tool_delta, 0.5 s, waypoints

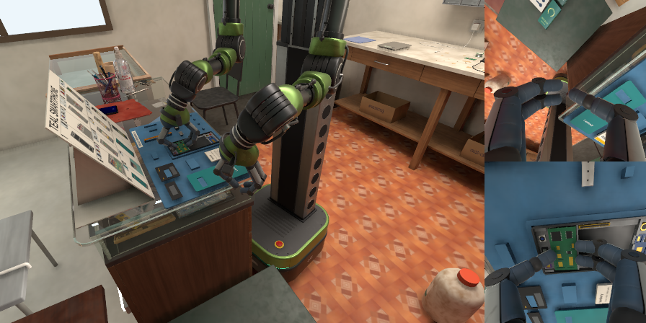R -219 488 761, 1 100 1, 87 -1 49, 25, tips 0 -21 130, 12 21 131, -12 21 131. L -17 445 496, 0 100 0, -92 0 38, 8, tips 0 13 129, 12 -12 131, -12 -11 131. Base. Camera 501, -2 59 81, 100 3 0

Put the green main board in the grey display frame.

R500500500500499500507t500497500i500504500m500504500 L500500500500500500501t500500500i500500500m500500500 B500500500
